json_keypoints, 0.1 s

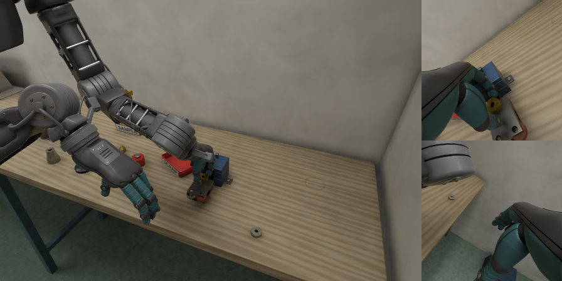R 459 -23 200, 0 0 -100, 100 0 0, 96, tips 15 -12 123, 21 106 124, 4 106 125, -13 107 122. L 504 218 80, 1 0 -100, 0 -100 0, 33, tips 14 -23 124, 24 -71 126, 6 -71 126, -10 -42 59. Base. Camera 763 -308 597, -34 76 -56, 92 40 -1
{"right": {"points": [458.6, -22.8, 319.9, 400.6, -22.9, 199.9, 516.6, -22.8, 199.9], "thumb": [14.9, -12.0, 123.1], "index": [21.1, 105.7, 124.2], "middle": [3.9, 106.3, 125.3], "ring": [-12.6, 106.7, 121.6]}, "left": {"points": [503.5, 218.5, 200.4, 504.2, 191.7, 80.5, 504.1, 244.3, 80.3], "thumb": [14.5, -23.3, 124.4], "index": [23.8, -70.7, 125.6], "middle": [5.9, -71.0, 125.5], "ring": [-9.8, -41.5, 59.4]}, "base": [0.0, 0.0, 0.000]}

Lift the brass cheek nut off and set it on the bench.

{"right": {"points": [458.7, -22.7, 320.0, 400.7, -22.8, 200.0, 516.7, -22.7, 200.0]}, "left": {"points": [504.0, 218.3, 200.9, 504.9, 191.4, 81.0, 504.8, 244.5, 80.8], "thumb": [14.7, -22.6, 124.4], "index": [23.8, -71.2, 125.6], "middle": [5.9, -70.0, 125.5], "ring": [-9.9, -40.5, 64.4]}, "base": [0.3, 0.0, 0.000]}
